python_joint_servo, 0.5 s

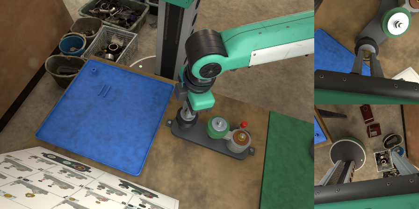R joints 117 76 -84 122 -66 113 -128, 398 -380 1161, 0 0 -100, 0 -100 0, 110. L joints 114 56 -120 118 -82 76 9, 504 277 956, 0 0 -100, 76 65 0, 16. Torso joints 603. Camera 822 317 1472, -48 -20 -85, -44 89 4
right.servo_j([2.043, 1.328, -1.464, 2.137, -1.144, 1.971, -2.238])
right.gripper.move(0.110)
left.servo_j([1.995, 0.970, -2.086, 2.059, -1.436, 1.326, 0.152])
left.gripper.move(0.016)
torso.move(0.603)

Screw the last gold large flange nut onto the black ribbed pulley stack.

right.servo_j([2.041, 1.330, -1.465, 2.139, -1.145, 1.970, -2.239])
left.servo_j([1.957, 0.984, -2.042, 2.070, -1.458, 1.345, -0.933])
left.gripper.move(0.000)
torso.move(0.605)
